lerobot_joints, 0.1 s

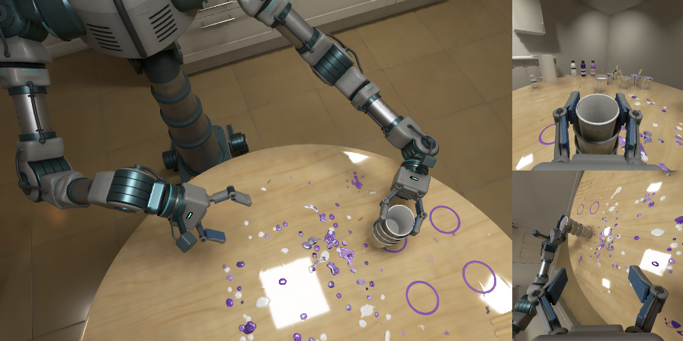R joints 50 14 -49 101 -123 68 47, 514 108 254, 27 73 -62, 37 -68 -63, 96. L joints 23 40 1 53 -45 65 -102, 596 454 175, 76 -65 9, -65 -76 -2, 59. Torso joints 384. Camera 716 140 893, -43 5 -90, 26 96 -7
{"right_j1.pos": 50.3, "right_j2.pos": 14.1, "right_j3.pos": -49.0, "right_j4.pos": 101.4, "right_j5.pos": -122.9, "right_j6.pos": 68.2, "right_j7.pos": 46.6, "right_grip.pos": 100, "left_j1.pos": 22.7, "left_j2.pos": 39.6, "left_j3.pos": 1.1, "left_j4.pos": 53.1, "left_j5.pos": -44.5, "left_j6.pos": 64.9, "left_j7.pos": -102.4, "left_grip.pos": 61, "t1.pos": 384.2}

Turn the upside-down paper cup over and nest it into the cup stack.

{"right_j1.pos": 50.3, "right_j2.pos": 14.1, "right_j3.pos": -49.0, "right_j4.pos": 101.5, "right_j5.pos": -122.9, "right_j6.pos": 68.2, "right_j7.pos": 46.6, "right_grip.pos": 100, "left_j1.pos": 22.6, "left_j2.pos": 39.7, "left_j3.pos": 1.2, "left_j4.pos": 53.4, "left_j5.pos": -44.5, "left_j6.pos": 64.8, "left_j7.pos": -102.2, "left_grip.pos": 92, "t1.pos": 384.2}
